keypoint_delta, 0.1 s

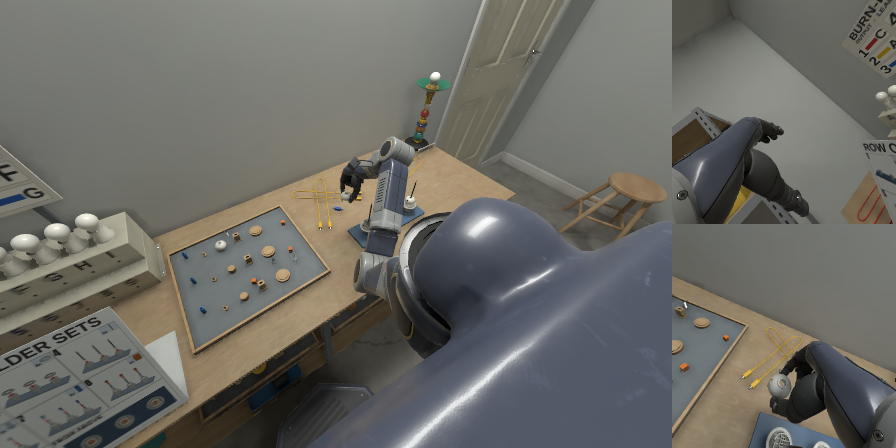R 37 531 585, -23 97 -13, -48 0 88, 20, tips 15 22 124, 15 70 125, 7 45 63, -10 43 56, -22 42 51. L -584 324 -127, -75 62 -24, 64 77 -2, 96, tips 15 12 123, 21 -106 124, 4 -106 125, -13 -107 122, -28 -104 102. Base. Head -43 49. Camera 716, 0 76 65, 100 0 0

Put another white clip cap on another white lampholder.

R550486518494500513509500486t500509498i501492499m500499501r500500500l500500500 L500500500 B500500500
